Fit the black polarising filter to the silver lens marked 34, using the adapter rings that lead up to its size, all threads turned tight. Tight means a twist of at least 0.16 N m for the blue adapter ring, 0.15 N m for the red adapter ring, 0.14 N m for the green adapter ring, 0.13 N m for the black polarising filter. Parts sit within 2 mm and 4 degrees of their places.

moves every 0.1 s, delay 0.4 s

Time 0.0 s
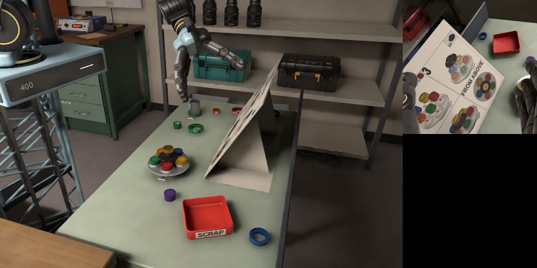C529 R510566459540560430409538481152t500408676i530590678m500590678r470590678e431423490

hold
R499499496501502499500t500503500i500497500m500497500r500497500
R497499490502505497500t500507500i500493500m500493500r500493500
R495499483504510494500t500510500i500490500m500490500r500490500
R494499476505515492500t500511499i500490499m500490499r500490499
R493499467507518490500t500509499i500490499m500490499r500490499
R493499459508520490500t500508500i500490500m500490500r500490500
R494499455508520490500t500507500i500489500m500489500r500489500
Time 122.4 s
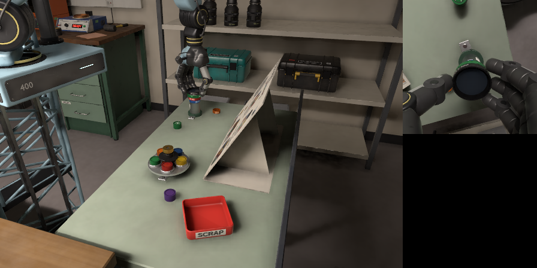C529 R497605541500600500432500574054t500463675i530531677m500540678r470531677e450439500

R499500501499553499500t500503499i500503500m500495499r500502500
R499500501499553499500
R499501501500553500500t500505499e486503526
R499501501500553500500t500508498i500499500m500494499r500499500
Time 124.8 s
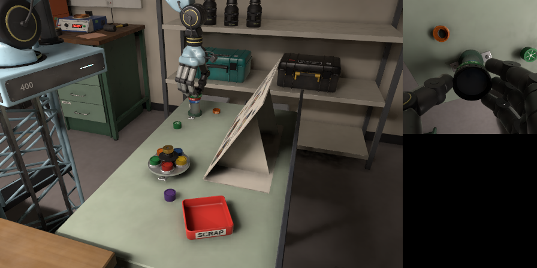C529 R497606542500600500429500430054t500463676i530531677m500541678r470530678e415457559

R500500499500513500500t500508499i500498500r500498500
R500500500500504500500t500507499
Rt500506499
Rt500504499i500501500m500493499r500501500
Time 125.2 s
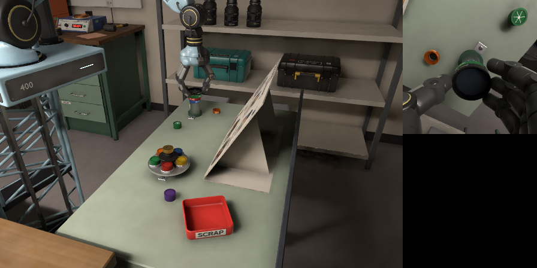C529 R497606542500600500401500485055t500463676i530533677m500541678r470532678e411463566

R499500500500499500500t500502499i500501500m500496499r500501500
R499499500500498500500t500501500i500501500m500499500r500501500
R500499500500496500500t500501500m500501500
R500500500500495500500t500499500
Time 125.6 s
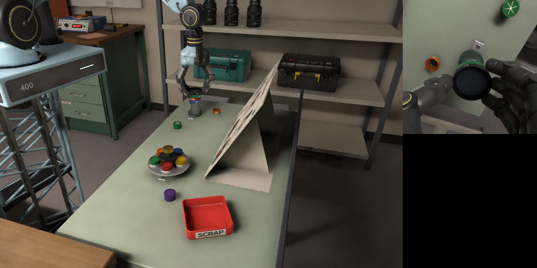C529 R497606542500600500400500497054t500463676i530531677m500541678r470531677e410465568

R500500500500491500500i500501500m500501500r500501500
R499500500500482500500t500499500i500502500m500501500r500502500
R499500500500473500500t500496500i500505500m500504500r500505500e505491492
R500499500500464500500t500491500i500510501m500508500r500511501
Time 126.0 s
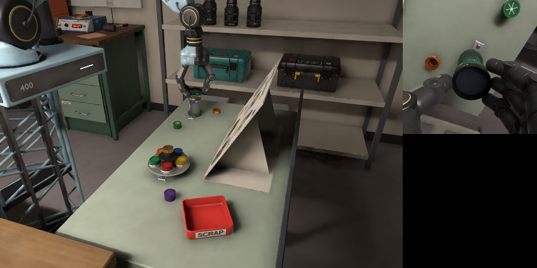C529 R497606542500600500400500494056t500462676i530532677m500541678r470531678e410464567

R499499500500457501500i500510501m500507500e509485485
R500499499500455501500t500495500m500503500
R499500500501455501500i500504500m500499500r500504500e510485482
R499500500501455500500m500497500
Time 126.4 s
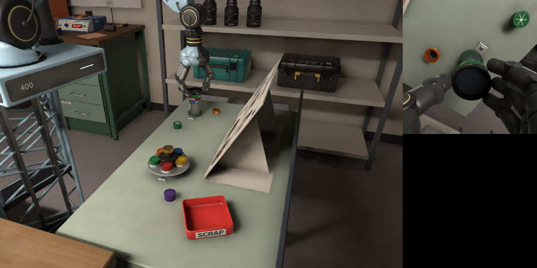C529 R497606542500600500405500468059t500461676i530533677m500543678r470533678e412462565

R499500500500454500500
R499499500500453500500m500497500
R499499500500453501500m500497500e512487480
R499499499500454501500
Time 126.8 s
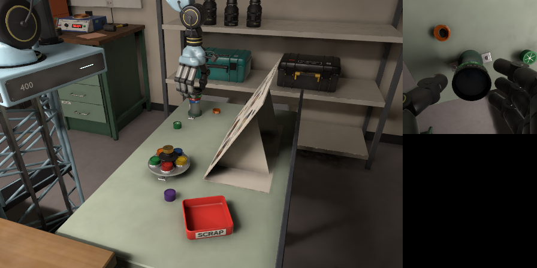C529 R497606542500600500445500416072t500454676i530543678m500549678r470543678e416455558

R499500499500453501500
R499500499501452501500e513489478
R499500499501451500500
R499499500501449500500
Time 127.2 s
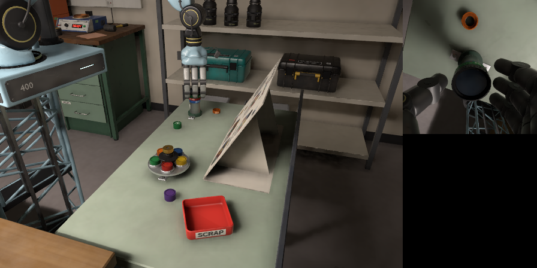C529 R496605542500600500514500401069t500454676i530544678m500546679r470544678e421449549

R499499499500449501500
R500499498500449501500
R500500499500449501500e514494477
R500500499501448501500
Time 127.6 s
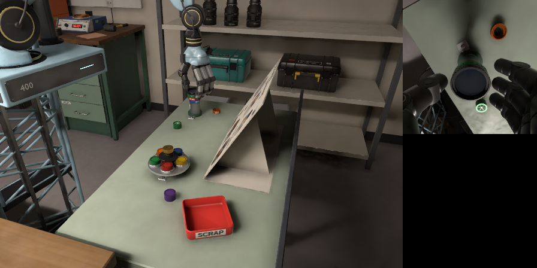C529 R496606542500600500577500436067t500454676i530544678m500545679r470544678e427444539

R500500499501447501500e514495476
R500499498501446500500
R500499499500446500500
R501500499500447501500
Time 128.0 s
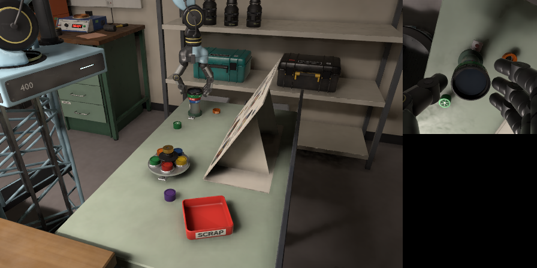C529 R496605541500600499600500509067t500454676i530544678m500544679r470544678e433441528

R501500500501447501500
R501500499501446501500e513499477
R500499499500446500500
R500500501500447500500
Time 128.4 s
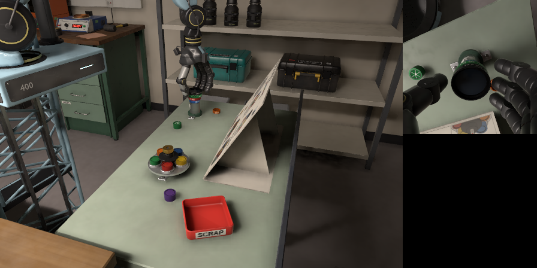C529 R496605541500600500561500579067t500454676i530544678m500544679r470544678e439439518

R501500500501447501500
R501500499501447501500
R501500500501446500500
R500500502501446500500e513504478
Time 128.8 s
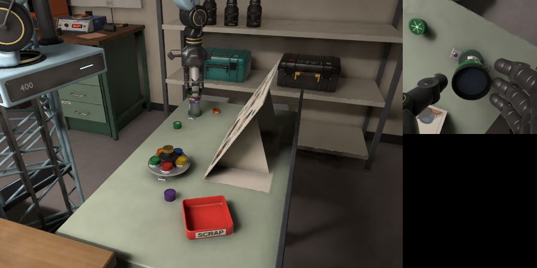C529 R496605541500600500483500599067t500454676i530544678m500544679r470544678e445438508

R500500501501447500500
R500499500500447500500
R500499500500452500500
R500500501501462500500
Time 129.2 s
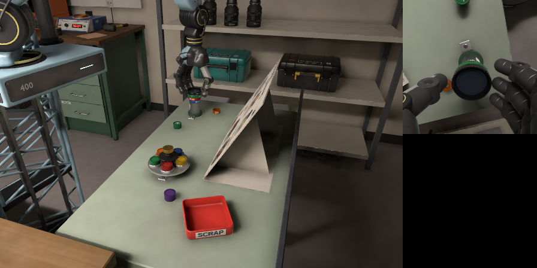C529 R497605541500600500411500545067t500454676i530544678m500544679r470544678e453440495

R500500501501476500500
R499500500500490500500
hold
R499500500500500501500
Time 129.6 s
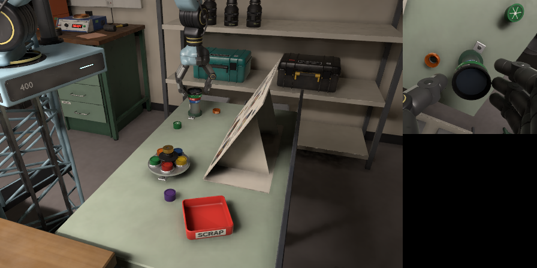C529 R497605541500600499402500479067t500454676i530544678m500544679r470544678e457443487

hold
hold
R500500500500502499500t500504500i500496500m500496500r500496500
R500500500500503499500t500507500i500493500m500493500r500493500
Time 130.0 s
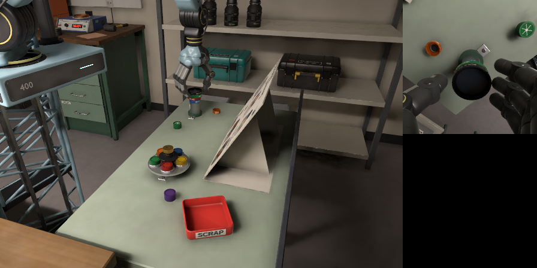C529 R497605541500600500409500458067t500454676i530544678m500544679r470544678e459444484

R500500500500504500500t500510500i500490500m500490500r500490500
R500500500500505500500t500512500i500489500m500498500r500488500
R500500500500507500500t500501499i500500499m500498499r500500499
R500500500500510500500t500506498i500500499m500494498r500499499
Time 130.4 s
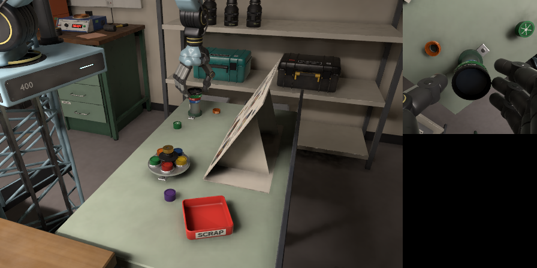C529 R497605541500600500409500458067t500454676i530544678m500544679r470544678e459444484

R500500499500518500500t500513495i500497498m500488497r500497498
R500500499500527500500t500519494i500492498m500487497r500492498e492495514
R499500500500539500500t500518495
R499499499500548500500t500520495i500492499m500482497r500493499
